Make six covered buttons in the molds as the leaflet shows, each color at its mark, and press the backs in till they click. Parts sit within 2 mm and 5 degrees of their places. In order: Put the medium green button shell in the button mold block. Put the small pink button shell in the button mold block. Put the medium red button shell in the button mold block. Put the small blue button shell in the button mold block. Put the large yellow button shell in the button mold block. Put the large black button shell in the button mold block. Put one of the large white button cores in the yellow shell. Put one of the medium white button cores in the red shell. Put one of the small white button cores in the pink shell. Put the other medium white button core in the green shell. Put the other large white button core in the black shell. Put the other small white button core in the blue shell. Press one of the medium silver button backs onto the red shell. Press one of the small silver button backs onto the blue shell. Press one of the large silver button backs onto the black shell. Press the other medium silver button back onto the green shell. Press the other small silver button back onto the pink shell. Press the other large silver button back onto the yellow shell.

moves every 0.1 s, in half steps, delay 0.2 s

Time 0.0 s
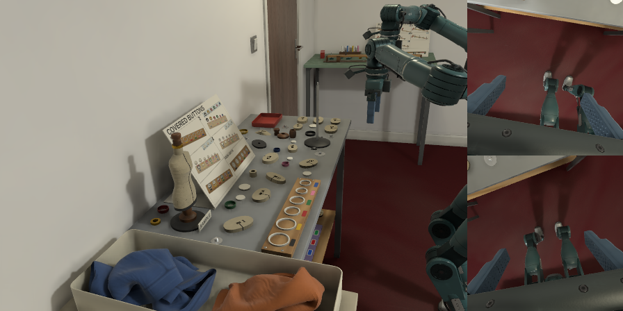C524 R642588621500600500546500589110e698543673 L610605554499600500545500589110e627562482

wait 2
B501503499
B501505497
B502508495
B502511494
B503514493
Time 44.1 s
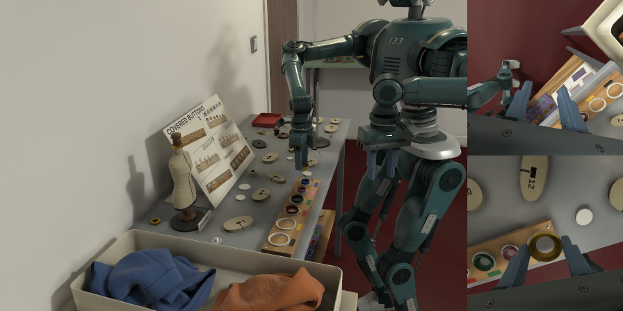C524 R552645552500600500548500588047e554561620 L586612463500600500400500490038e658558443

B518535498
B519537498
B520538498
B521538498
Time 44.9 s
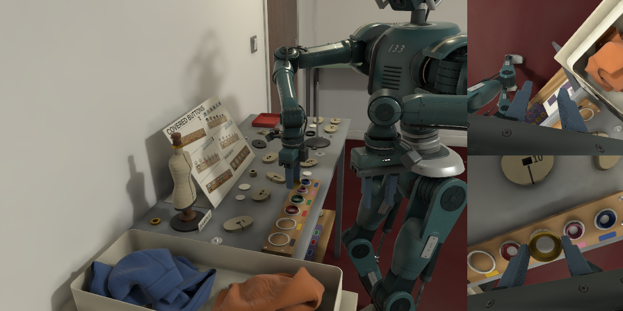C524 R539645519500600500549500587047e544561589 L573612430500600500400500491038e645558411

B518534498
B517532499
B515529499
B513526498
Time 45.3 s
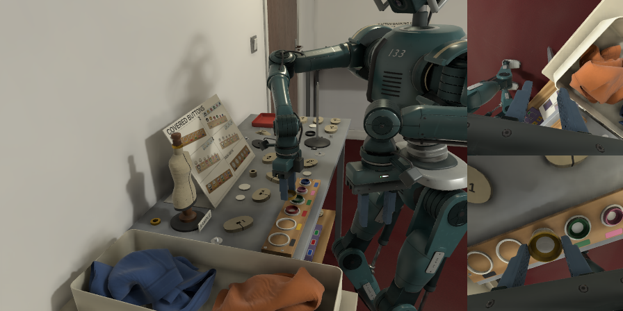C524 R533645503500600500550500587047e538561573 L566612414500600500400500492038e638558394

B512522498
B510518499
B508514499
B505510499
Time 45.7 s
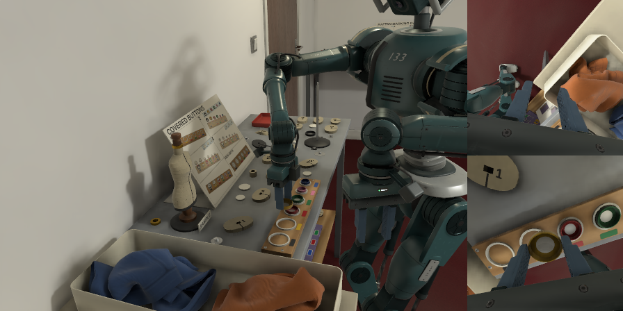C524 R529645491500600500550500586047e534561561 L562612402500600500400500493038e633558382

B503506500
hold
hold
hold
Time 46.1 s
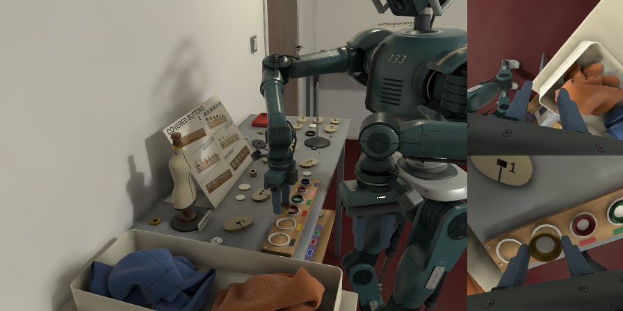C524 R527645487500600500551500586047e533561557 L559612397500600500400500493038e631558377

hold
hold
R510514494
R516530490
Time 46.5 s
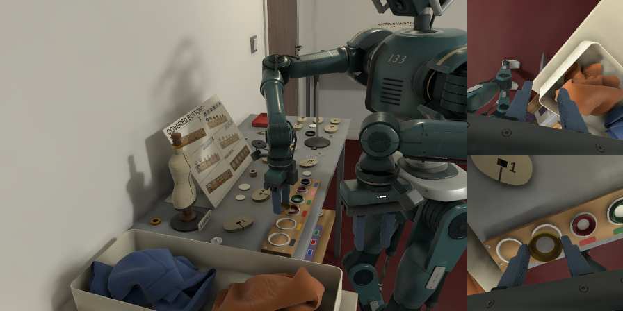C524 R527645487500600500551500586047e532561557 L560612397500600500400500493038e631558377

R513540491
R504540496499500502500
R500534500
R499526502
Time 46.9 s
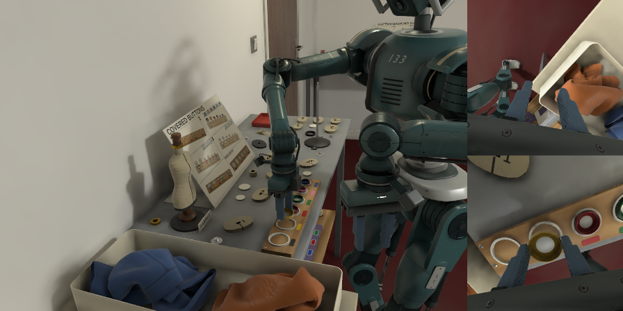C524 R530650485500600500550500586047e533564554 L560612397500600500400500493038e631558377

R500516500
R501512498500500500510
hold
hold
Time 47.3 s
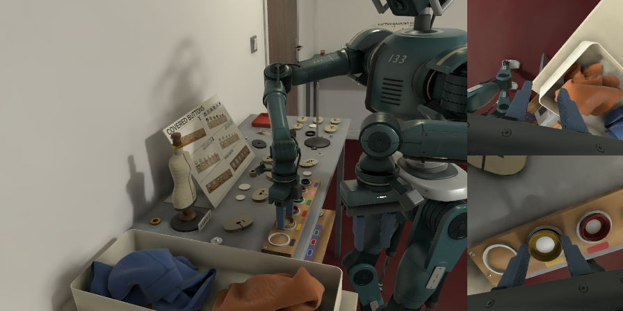C524 R530656485500600500551500586047e534568553 L560612397500600500400500493038e631558377

hold
R501496503
R501478512500502500500
R502458523500504500500
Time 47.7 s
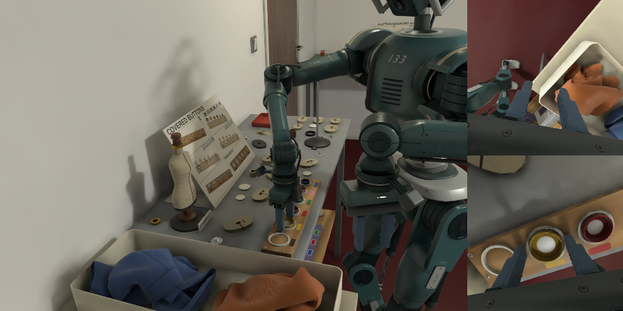C524 R530657485500600500551500586057e534568553 L560612397500600500400500493038e631558377

R505446552498508499500
R509444580499512497505
R509448598499514497500
R512452602499514497500
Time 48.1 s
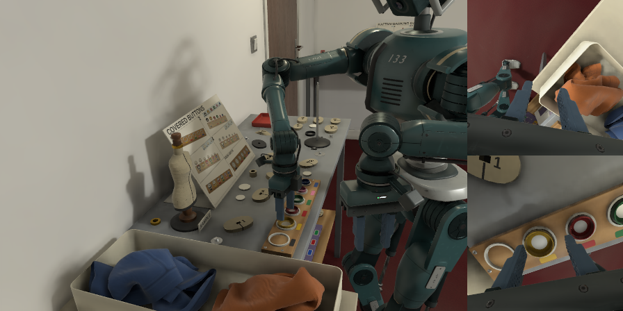C524 R530649491500600500553501585057e532563560 L560612397500600500400500493038e631558377

R513454603499514497500e515456604
R513456605501516498500
R512460606501516498500
R513466609499516497500
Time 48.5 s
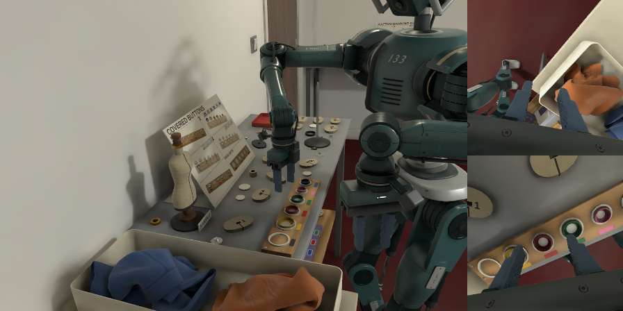C524 R532639512501600498562501579062e533553582 L560612397500600500400500493038e631558377

R513470612499516497500
R513474612501516498500
R514478610501516498500e576490603
R513480612501518498500e588496597
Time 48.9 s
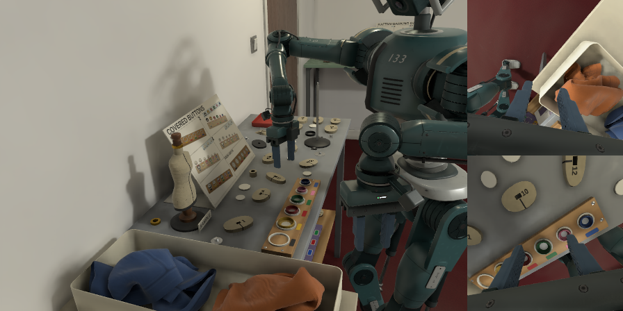C524 R535631534502600497571501571062e543548606 L560612397500600500400500493038e631558377

R515484613501518498500e601508597
R515486613501518498500e610522588
R514488614501518498500e616530576
R513490614501518498500
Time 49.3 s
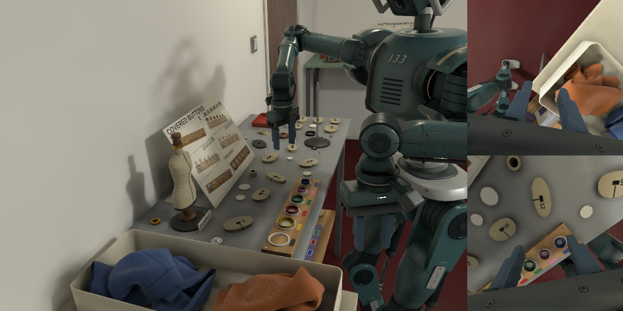C524 R538626558502600496579501561062e561548628 L560612397500600500400500493038e631558377

R514492614501518498500
R514492616501518498500
R514494616501520498500
R514494616501520498500
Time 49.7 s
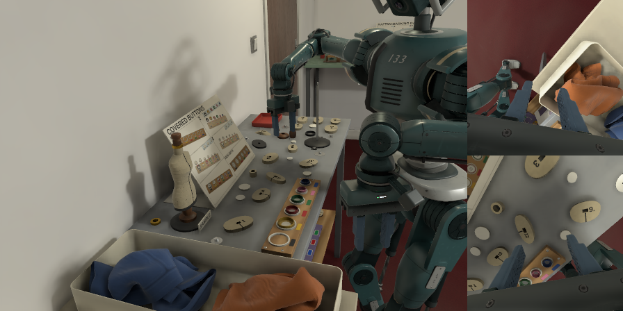C524 R541624582502600495586501550062e587556642 L560612397500600500400500493038e631558377

R515496617501518498500e593548502
R515498617501518498500
R516500615500520500500
R518502616501520498500
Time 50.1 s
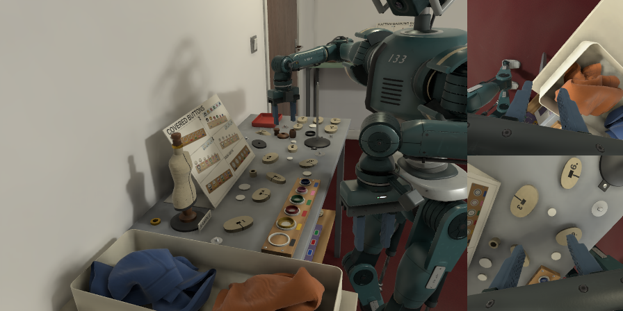C524 R544622606502600494592500538062e609566645 L560612397500600500400500493038e631558377

R521506615501522498500e545520491
R526510614501524498500e538522490
R532516610502528501500e537518489
R539524606503530499500e537512489
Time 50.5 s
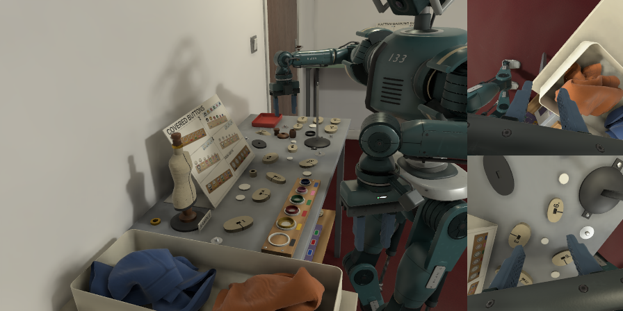C524 R547622630502600493597500524062e621572643 L560612397500600500400500493038e631558377

R547534599503534499500e535512488
R554542589503538499500e538514486
R563554576504542500500e545516482
R570564562504546500500e546518478
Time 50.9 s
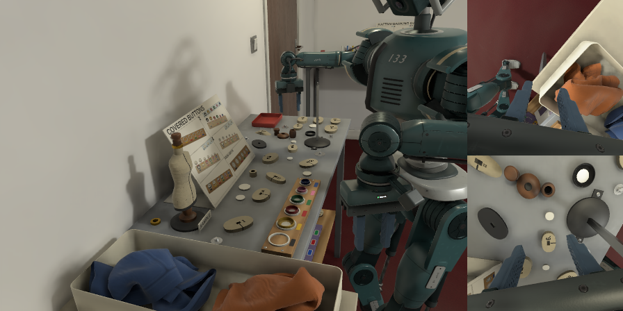C524 R555627652500600493600500502062e629575641 L560612397500600500400500493038e631558377

R572572547505548498500e546522476
R571576533508548497500e544522475
R558566518508540497500e536520478
R543550508505528498500e525516481
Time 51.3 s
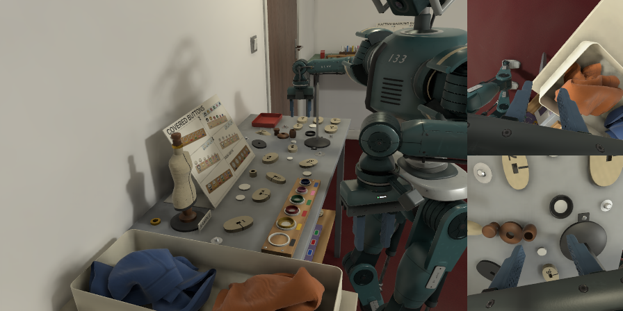C524 R569640666499600496595500470062e639579637 L560612397500600500400500493038e631558377

R521528502503516499500
hold
hold
R500498500
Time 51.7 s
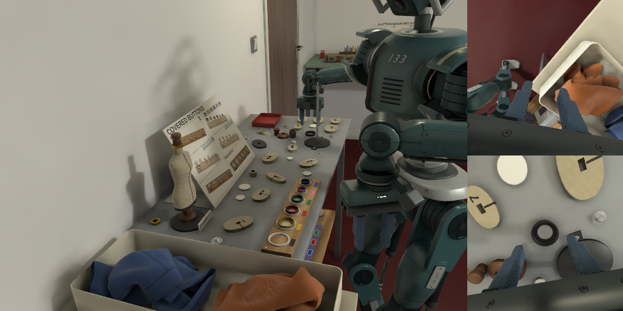C524 R579651668500600500587500450062e644582633 L560612397500600500400500493038e631558377

hold
hold
R501522503
R503542504
R503544504
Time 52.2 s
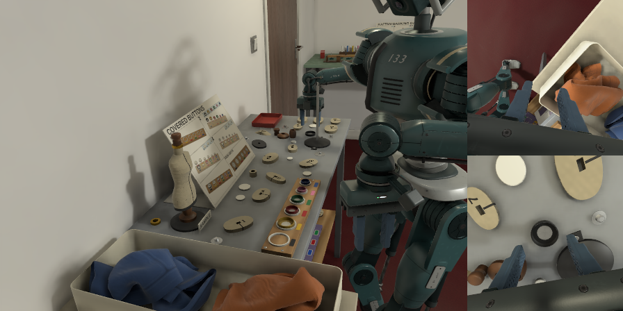C524 R579651668500600500586500449062e644582633 L560612397500600500400500493038e631558377

R501534503e494514499
R500520500e495514497
R498510499
R500504500
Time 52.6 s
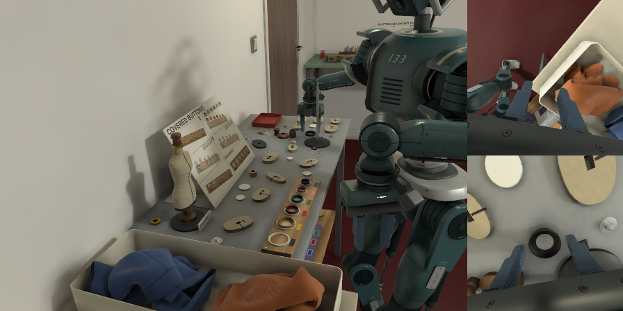C524 R579659669500600500586500449062e643584633 L560612397500600500400500493038e631558377

hold
hold
R500500500500500500460
R500500500500500500460
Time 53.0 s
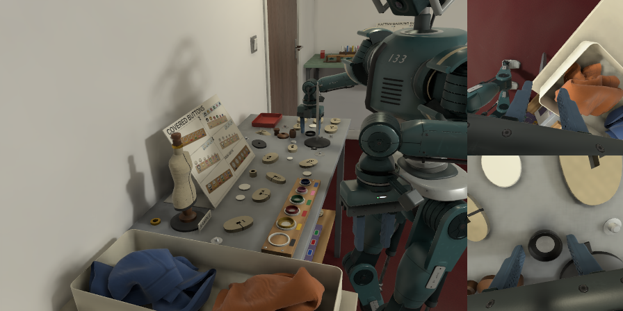C524 R579661669500600500586500449062e642585633 L560612397500600500400500493038e631558377

R500500500500500500460
R500500500500500500460
R500500500500500500490
R500500500500500500490
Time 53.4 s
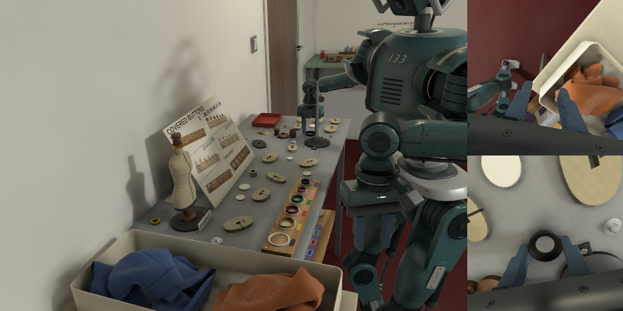C524 R579661669500600500586500449046e642585632 L560612397500600500400500493038e631558377

R499488502500498500490
R495466506498496499500
R481440506497492501500
R464420500499488502500e486480515
R450412484500484500500e479484516
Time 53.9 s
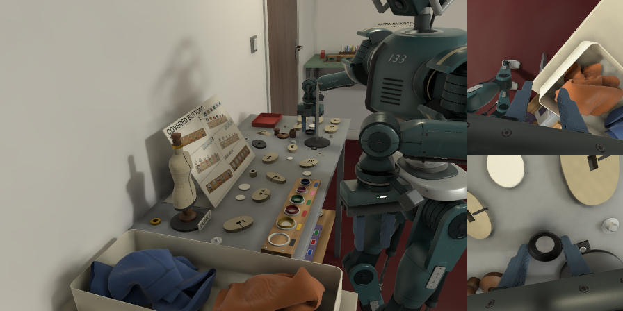C524 R579658670500600500587500450046e642584633 L560612397500600500400500493038e631558377

R443416467500482500500
R440424450500480500500
R440434437500482500500e470486516
R442446424500482500500e463492515
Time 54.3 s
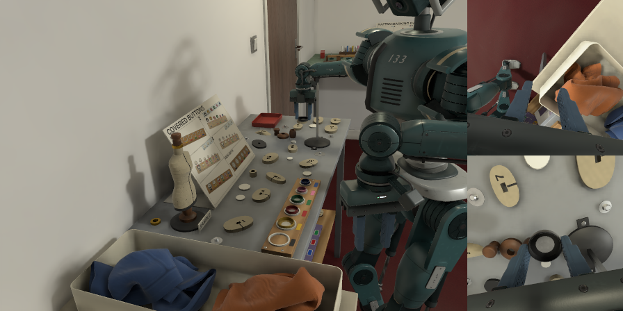C524 R569640666499600499592500460046e639579636 L560612397500600500400500493038e631558377

R443456418500480500500e461488516
R446464411500478500500e458482517
R451472406500478500500e454486515
R455482402500478500500e448484514
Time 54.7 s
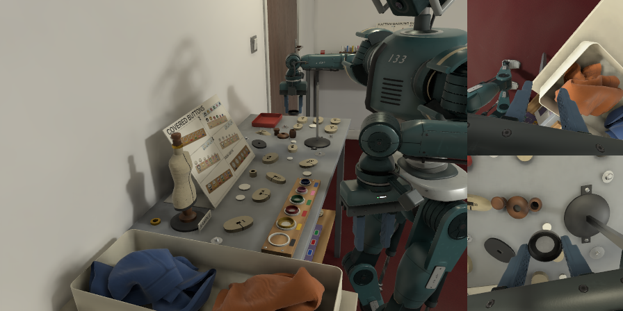C524 R557628651500600500596500474046e632576640 L560612397500600500400500493038e631558377

R457488398500478500500e445478515
R461494395500476500500e439474514
R463498394500476500500e436474513
R468502394497476501500
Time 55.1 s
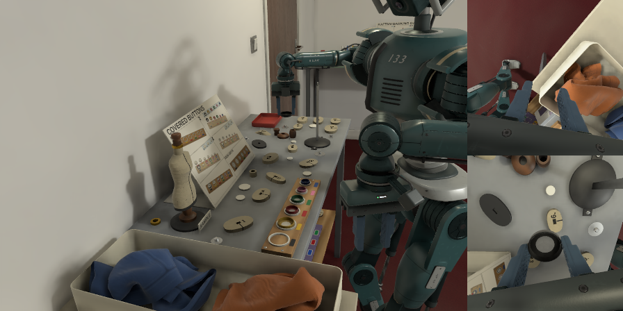C524 R547624630500600501599500490046e621572643 L560612397500600500400500493038e631558377

R469506393497476501500
R473508393500478500500
R476510392500478500500
R477512390497478501500
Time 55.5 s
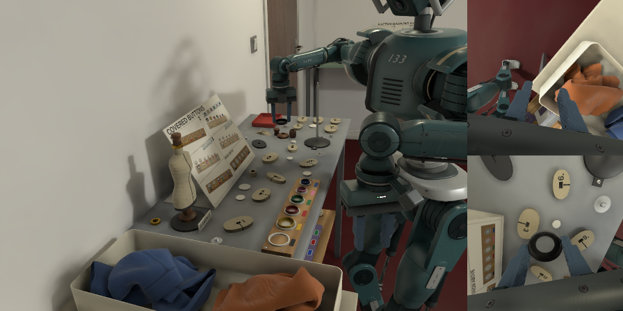C524 R540624608500600501600500507046e605565645 L560612397500600500400500493038e631558377

R477514390497478501500
R478514391497478501500
R481512390500478500500
R481512390500480500500
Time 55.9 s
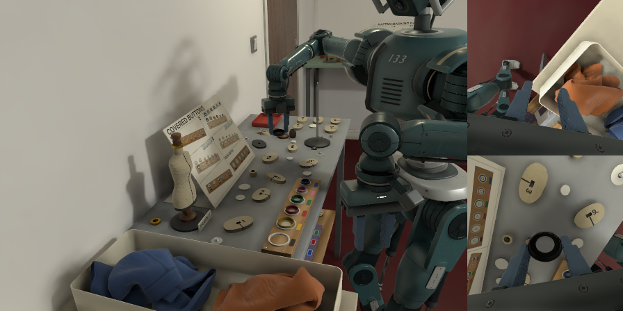C524 R535627584500600501597500523046e582555641 L560612397500600500400500493038e631558377

R481514390497482501500
R486516390497482501500
R486514390497482501500
R486514390497482501500
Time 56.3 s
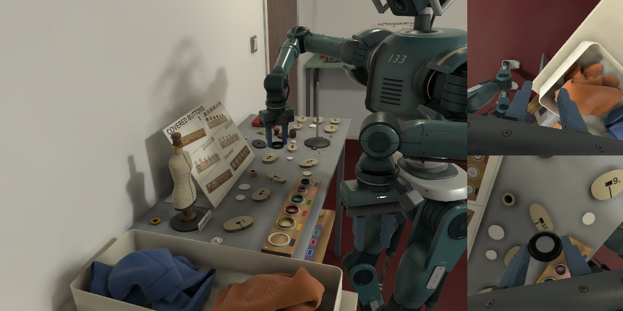C524 R532630561500600501593499537046e559549626 L560612397500600500400500493038e631558377

R487516391498484499500e432502399
R488516389500486500500
R488516389499486502500
R490516390497486501500
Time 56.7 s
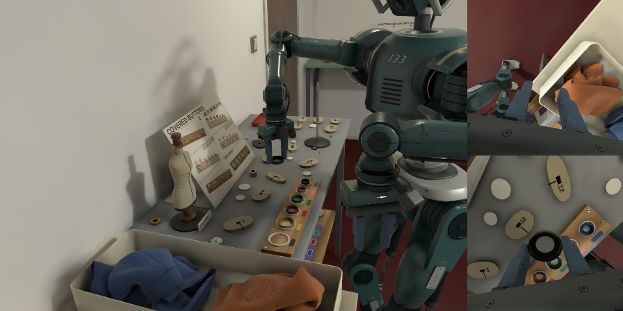C524 R529633538501600501587499549046e542550606 L560612397500600500400500493038e631558377

R489518392498486499500
R489518392500488500500
R487518391499490502500
R487518391497490501500
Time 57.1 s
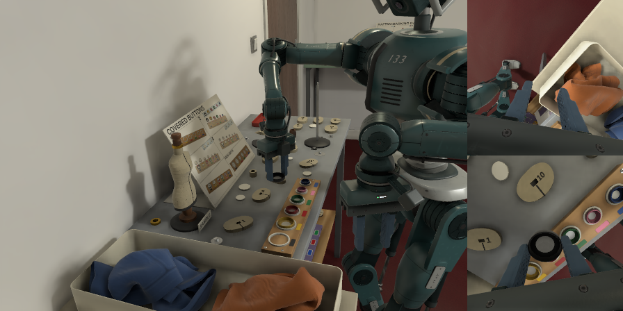C524 R527636517500600500582500557046e533553584 L560612397500600500400500493038e631558377

R488520394498488499500
R488522394500488500500
R488522394499490502500
R490520403499490502500
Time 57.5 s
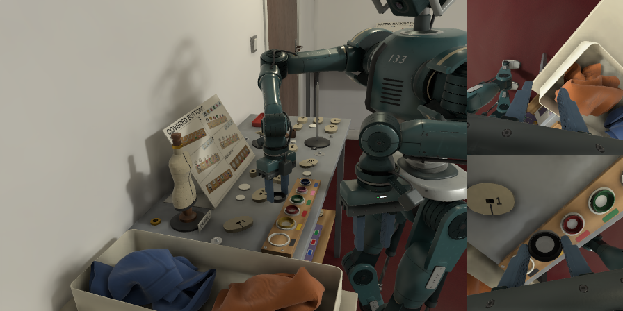C524 R525641491501600500577499564046e532560562 L560612397500600500400500493038e631558377

R491516424499492502500
R493510452499494502500
R495504479
R497502496
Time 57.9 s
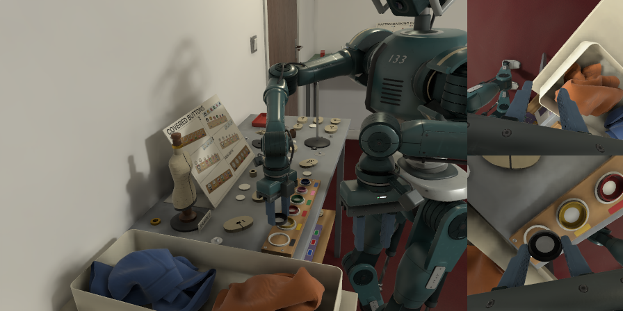C524 R524645470500600500572499570046e537566541 L560612397500600500400500493038e631558377

hold
hold
hold
hold
R499500502
